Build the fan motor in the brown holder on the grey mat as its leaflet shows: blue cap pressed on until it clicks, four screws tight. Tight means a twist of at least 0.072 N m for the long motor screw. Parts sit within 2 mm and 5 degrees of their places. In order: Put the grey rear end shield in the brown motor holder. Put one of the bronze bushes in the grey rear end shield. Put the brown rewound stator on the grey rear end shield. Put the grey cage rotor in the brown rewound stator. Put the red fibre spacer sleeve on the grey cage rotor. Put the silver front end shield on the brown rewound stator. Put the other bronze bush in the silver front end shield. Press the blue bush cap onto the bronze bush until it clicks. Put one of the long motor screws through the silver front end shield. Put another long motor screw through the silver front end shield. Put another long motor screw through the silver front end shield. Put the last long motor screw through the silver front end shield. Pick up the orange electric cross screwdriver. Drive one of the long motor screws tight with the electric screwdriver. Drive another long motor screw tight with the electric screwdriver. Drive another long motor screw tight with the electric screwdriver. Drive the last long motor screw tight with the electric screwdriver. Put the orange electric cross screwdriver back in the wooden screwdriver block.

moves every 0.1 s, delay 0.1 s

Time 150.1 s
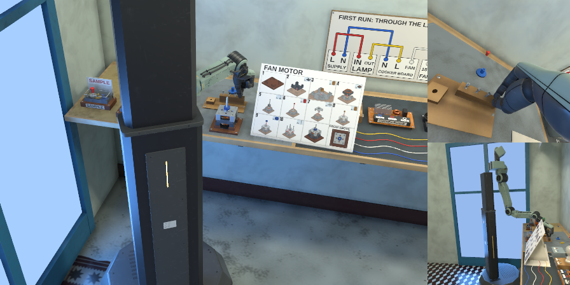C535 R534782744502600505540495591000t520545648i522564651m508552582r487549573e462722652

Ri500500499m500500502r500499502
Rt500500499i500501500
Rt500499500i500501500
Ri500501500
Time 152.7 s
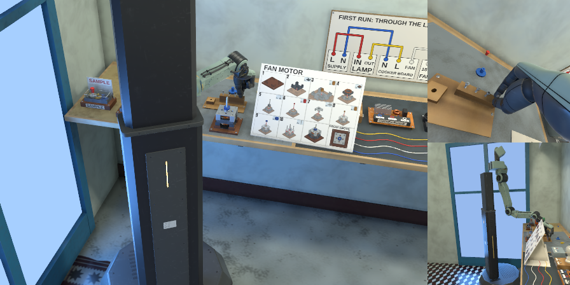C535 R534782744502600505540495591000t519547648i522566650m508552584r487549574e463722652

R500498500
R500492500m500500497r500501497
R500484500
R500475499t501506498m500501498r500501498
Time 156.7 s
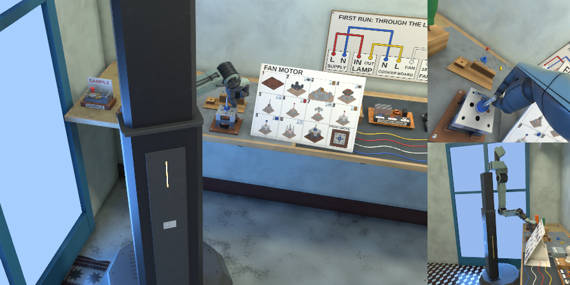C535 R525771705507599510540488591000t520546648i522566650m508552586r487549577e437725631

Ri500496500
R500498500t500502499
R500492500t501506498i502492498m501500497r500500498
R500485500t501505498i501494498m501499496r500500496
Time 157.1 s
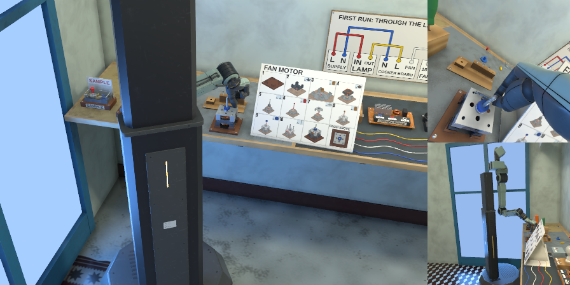C535 R525770705507599510540488591000t519547649i522564651m507553590r487549579e437725631

R500479500
R500478500t500505499m500500496r500500497
R500481500r500501497
R500487500t500504499i501496499m500501497
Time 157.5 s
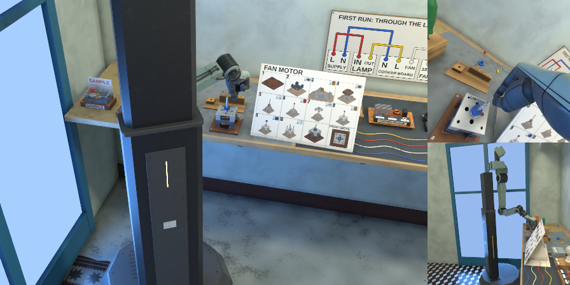C535 R525761705507599510540488591000t519548649i522563650m508552584r487549575e438725631

R500494500
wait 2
Rt500503499i500497499
Rt500494501i499510502
Rt500476504i498528504m500500503r500500501
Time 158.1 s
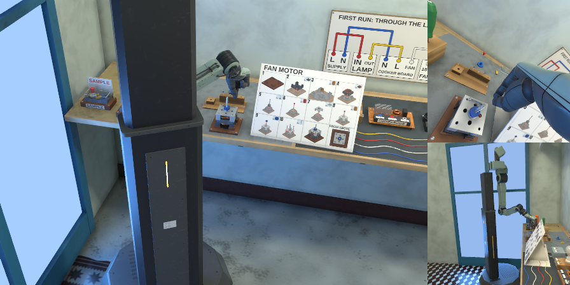C535 R525759705507599510540488591000t519548649i523563651m508553582r487550573e439725632

Rt500457503i497551500m500499505r500499504
Rt501454499i498549496m500500506r500499506
Rt501462495m500499504r500499505
Rt500478495i500514496m500500502
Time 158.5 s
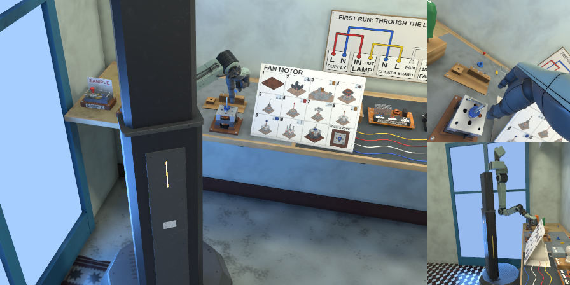C535 R525759705507599510540488591054t519508652i519611652m508552587r487549577e439725632

hold
Rt500497499
hold
hold
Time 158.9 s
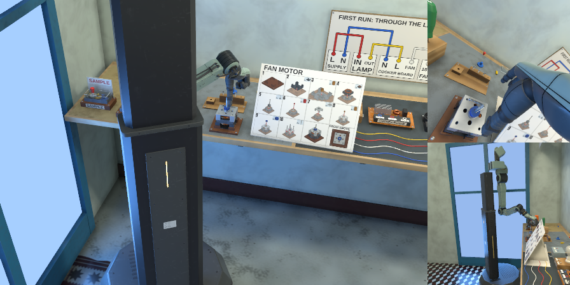C535 R525759705507599510540488591082t520487647i519625648m508552589r487548579e439725632

hold
R497501501499502501500t500507501i500492502
R493504502498505502500t500510501i500488502
R488507504497509503500t500512501i500487501
R484510505497511503500t500511500i500489500
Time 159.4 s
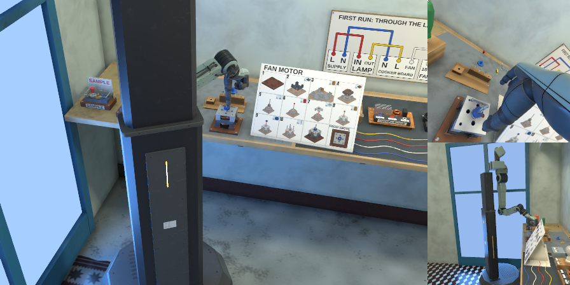C535 R523760705505600507545491589069t520495649i519615650m508552589r487548579e438725631

R483513505496512503500t500511500i500490500
R484515505496511503500t500510500i500490497
R488515504497508503500t500509496i500489491
R493513503499505502500t500510489i501490486
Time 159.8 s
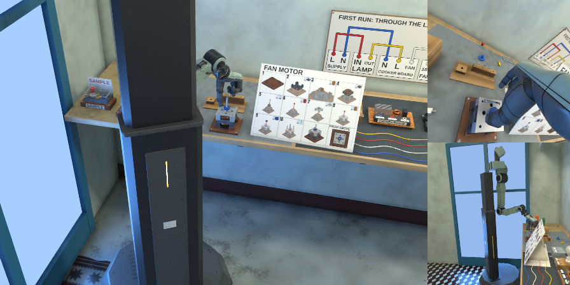C535 R515767707501600501560499580048t520509649i520600648m508552589r487548579e435725627

R497508501t501510484i502491484
R499503500500501500500i502492490
Rt502506490i502491495
Rt501507495i501490499
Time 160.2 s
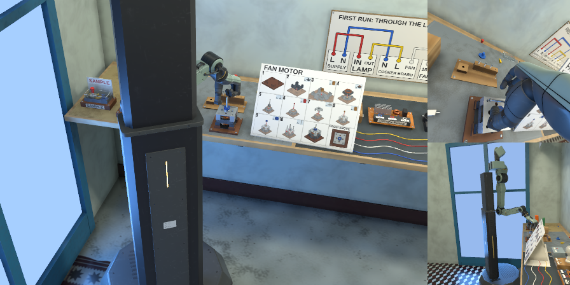C535 R514769708500600500563500577030t521521633i522587631m508552589r487548579e434725626

R500500500t500510497i501490500
Rt500509499i501495500
Ri501495500
Rt500506500
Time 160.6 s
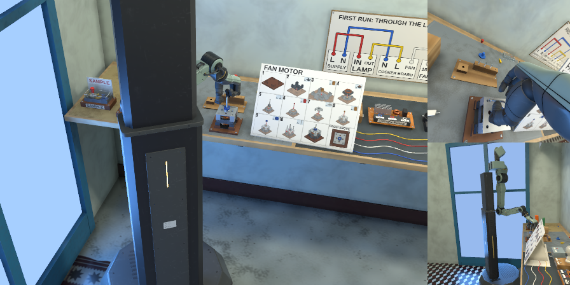C535 R514769708500600500563500577014t522531629i523577631m508552589r487548579e434725626

Rt500502500i500499500
Rt500499499i500497499m500500499r500500499
Rt500499500i500499500m499500500r500500501
Rt500503500
Rm500500501r500500501
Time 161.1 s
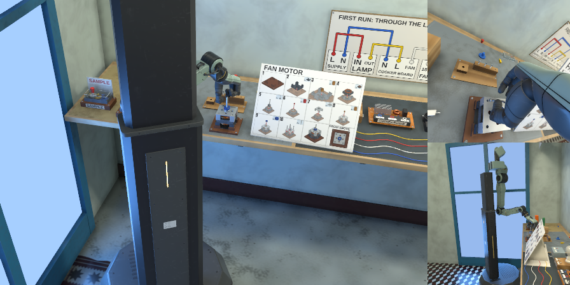C535 R514769708500600500563500577010t522534628i524574630m508552589r487548580e434725626

Rt501500500
R500501500t500499500
R501505499501500498500t500500501
R501508499502500497500t500502499i500498499m500500499r500500499
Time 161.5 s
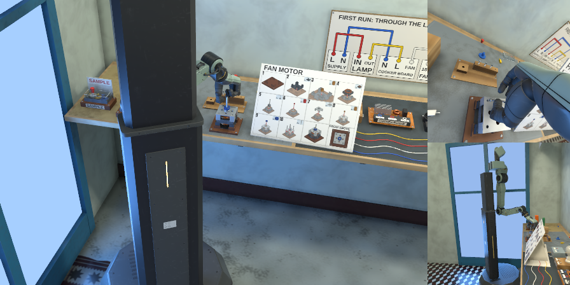C535 R514770708500600500563499578008t522535629i524574631m508552590r487548580e434725626

R500509499t500504498i500496498m500500496r500500496
R500509500t500501500i500501500m500501500r500500499
R500509500t500501501r500500501
R500507500
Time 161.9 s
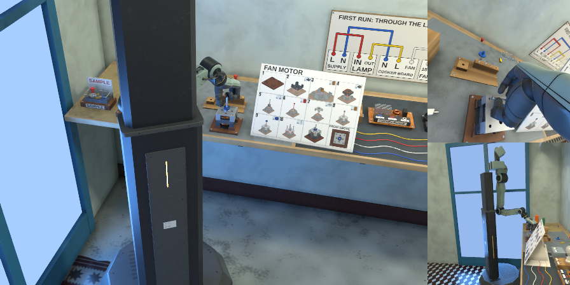C535 R515774707502600502563497577005t522538628i524573630m508552588r487548578e432725625

R500505500m500500501
R500503500
R500502500
hold
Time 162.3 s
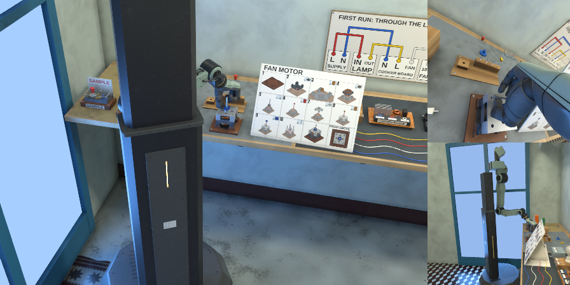C535 R515776707502600502563497577006t522538629i524574630m508553590r487548580e432724625

R500501500
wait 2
Rt500501500i500499500
Rt500504500i500496500
Rt500505500i500495500
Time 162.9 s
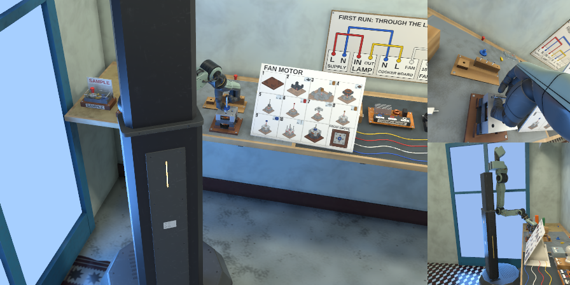C535 R515776707502600502563497577006t522539629i524574630m508553590r487548580e432724625

Ri501495500
Rt500503500i501495500
Rt500503500i501495500
Rt500503500i500495500
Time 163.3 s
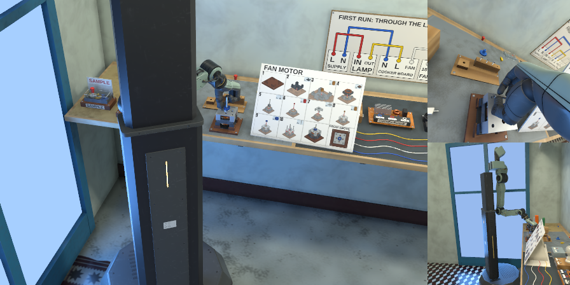C535 R515776707502600502563497577000t522543629i525568631m508553590r487548580e432724625

Rt500504500i500496500
Rt500504500
Rt500501498i500499499
Rt501503497i501497498m500500497r500500497
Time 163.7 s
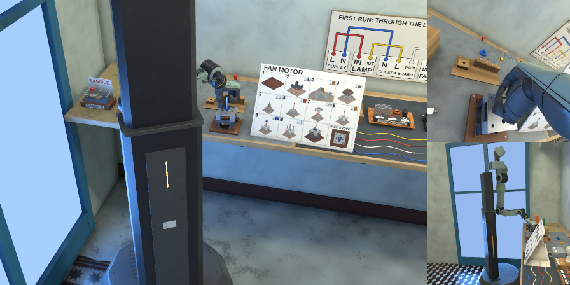C535 R515776707502600502563497577000t522546630i525564631m508553589r487548580e432724625

Rt501504496i501495497m500499496r500500496
Rt500504499i500496499
Rt500503499i500498499m500500496r500500496
Ri500498499m500500496
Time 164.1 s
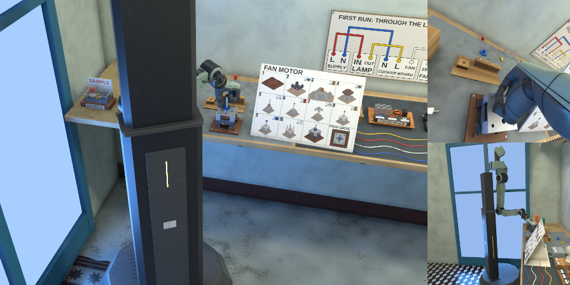C535 R515776707502600502563497577000t523547628i525562629m508552586r487548576e432724625

Rt501504498i501497498m500500496r500500497
Rt501505498i501496498m500500496r500501497
R500499500m500500496r500501497
R500497500m500500496r500501497
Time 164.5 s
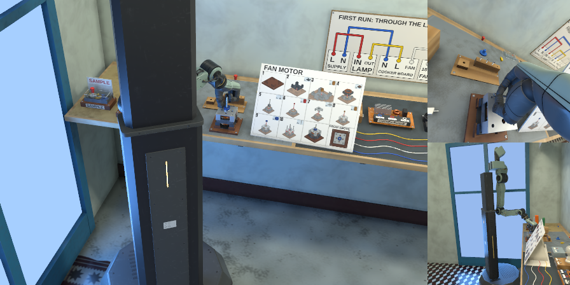C535 R515776707502600502563497577000t523548628i526562630m508552581r487549572e432724625

R500495500t500501500i500498500m500500497r500501497
R500494500i500499500m500501499r500502499
R500495501501498500500t500500499i500500499m500501501r500501501
R501497502500495501500t500497500i500504500m500500505r500499504
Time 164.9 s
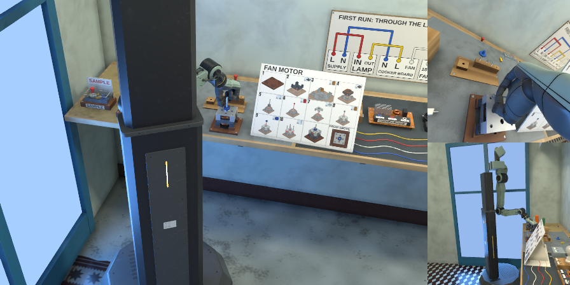C535 R515774707503600502563497577000t522547629i525563631m508553577r487550568e432724625

R501498502500494500500t500493500i499509500m500500507r500497508
R501499502500496500500t500491501i499511501m499501509r500497508
Rt500494500i499507500m499500507r500499507
Ri499503500m500500505
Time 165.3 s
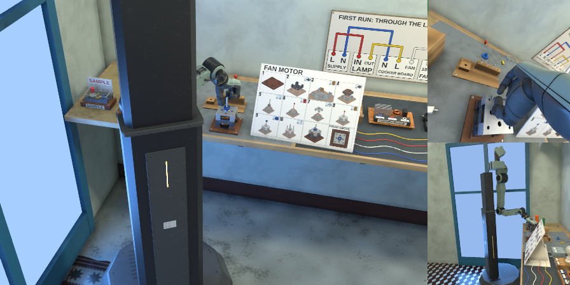C535 R515773708502600503558497582002t522541629i525571630m508553584r487548576e433725626

hold
Rm500500501
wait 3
R500504499
R500507499
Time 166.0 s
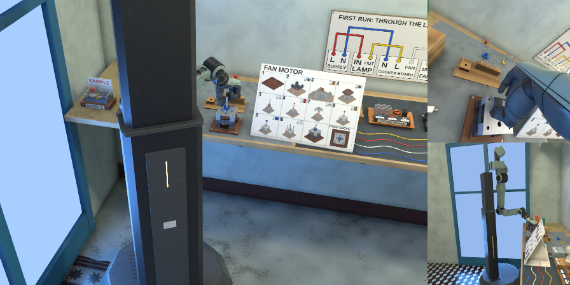C535 R515773708502600502557497582006t522538628i524574630m508553589r487548580e433725626

R500507500
R500506500
R500505500
R499503500
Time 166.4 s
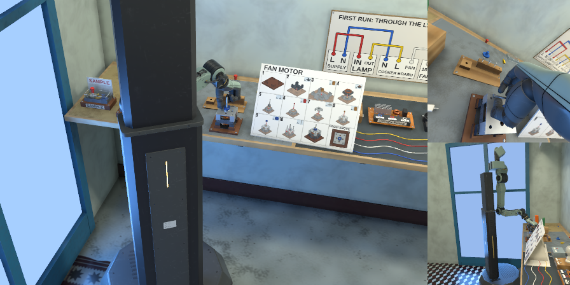C535 R515776708502600502557497582006t522538628i524574630m508553589r487548580e433725626

R500501500
hold
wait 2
Rt500503500i500497500
Rt500505500i501495500
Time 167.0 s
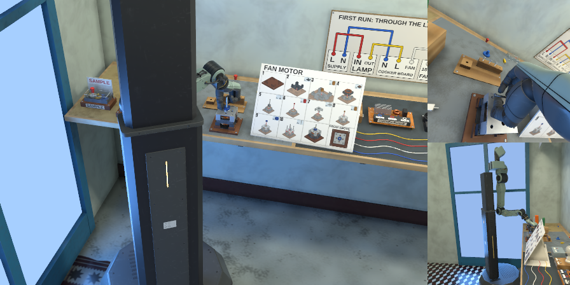C535 R515777708502600502557497582006t522538628i524574630m508553589r487548580e433725626

hold
Rt500503500i501495500
Rt500502500i500495500
Rt500502500i500495500
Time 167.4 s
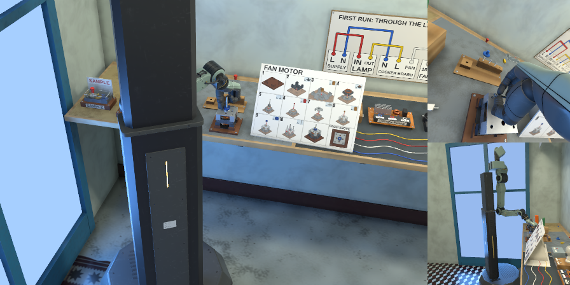C535 R515777708502600502557497582000t522543628i525568631m508553589r487548580e433725626

Rt500503500i501495500
Rt500504500
Rt500504500i500498500
R500500500t499500500
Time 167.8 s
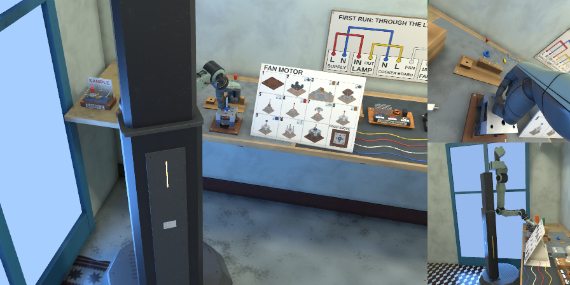C535 R515777708502600502558497582000t523546629i526563631m508553589r487548580e433725626

Rt500501498i500497498m500500499r500500499
Rt500504498i501495497m500500496r500500497
Rt500506497i501494496r500500496
Rt500505498i501495497m500500496r500500496
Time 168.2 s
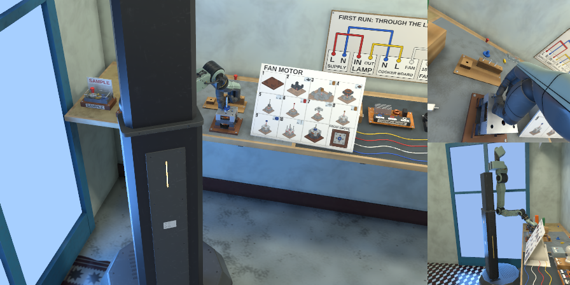C535 R515777708502600502558497582000t523545629i525563631m508553587r487548578e433725626

Rt500503498i501497498m500500496r500500496
Rt500502499m500500496r500500497
Ri500498499m500500496r500501497
hold
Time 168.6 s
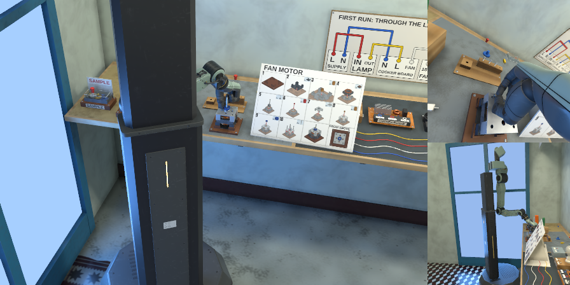C535 R515777708502600502558497582000t523546628i526563631m508553582r487548573e433725626

Rm500500499r500502499
hold
hold
R500498500
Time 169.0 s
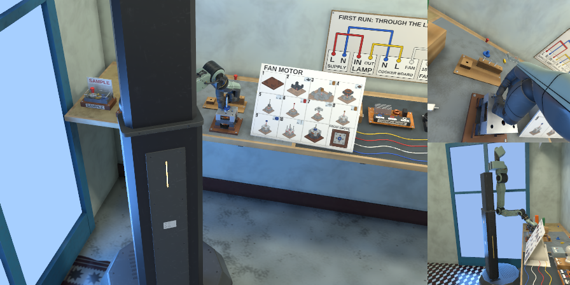C535 R515777708502600502558497582000t523546628i525563631m508553580r487550572e433725626

R500495500
R500492500
R500489500
R500486500
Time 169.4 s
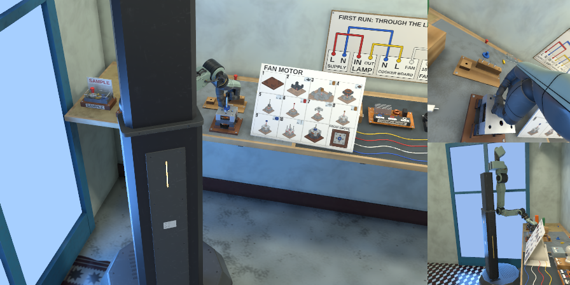C535 R515775708502600502557497582000t522546628i525562631m508553580r487550572e433725626

R500485500
R500491500
R500497500
hold
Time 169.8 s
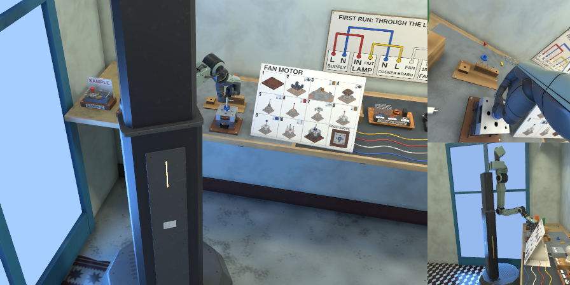C535 R515770708502600502558497582000t522546628i525562631m508553580r487550572e433725626

hold
R500492500
R500482499502500501500
R501475497504502504500
R503472495507503507500i501497498
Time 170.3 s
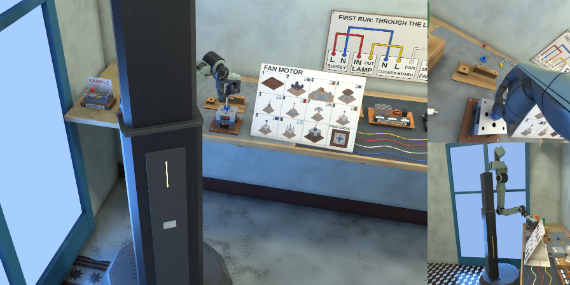C535 R515766708501600504558496582000t522546628i525562631m508553580r487550572e434725627

R504475494509504510500
R504481493510505511500t500503499i501496498r500500499
R504487492511506512500t500504499m500500499r500500498
R504492492511505512500t500503499m500501498
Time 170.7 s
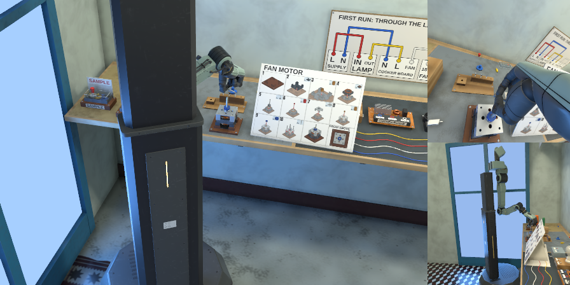C535 R516755706489598517563494577000t523546628i526562630m508553580r487550572e435725629

R504495492511505511500r500501498
R504497492511505511500t500504498i500495497m500501498
R504499492511506512500t500505498i501495497m500500498r499501498
R504500493511506512500t500504498
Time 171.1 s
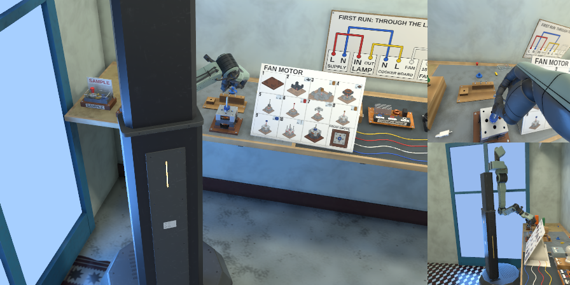C535 R517752703474590535570492571000t522546629i525562631m508554578r487551569e435725631

R503501493511505511500i501496497
R503502493511505511500t500503499i500496498
R503503492511505511500t500503498i500496497r500500501
R503504492511505511500t500503499
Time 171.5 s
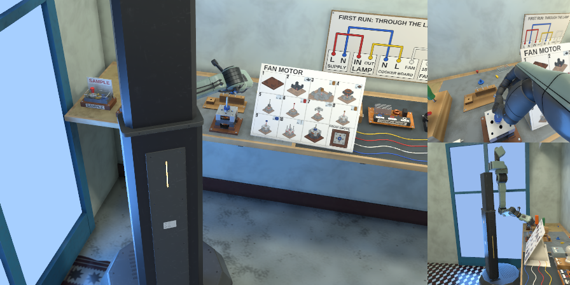C535 R518752701463577553577494563000t522546629i525562631m508554577r486552568e435725633

R502505493511506511500t500502499i500497498m500500502r501499501
R502506493511506511500i501496498r501499501
R502507493511505511500i501497498
R503507493511505511500m500500501r500500501
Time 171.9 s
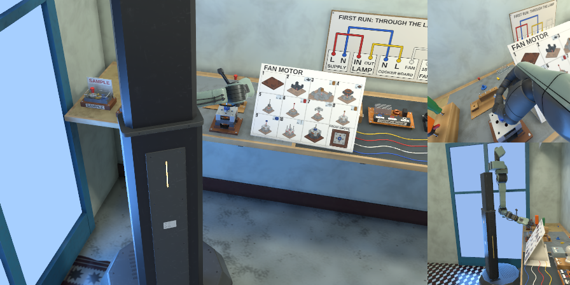C535 R519753698457559568583497555000t522546629i525562631m508554578r487551569e434725634

R503508493511505511500t500503499
R502509494511505512500t500502499
R502509494511505512500
R502509493510506511500m500500501
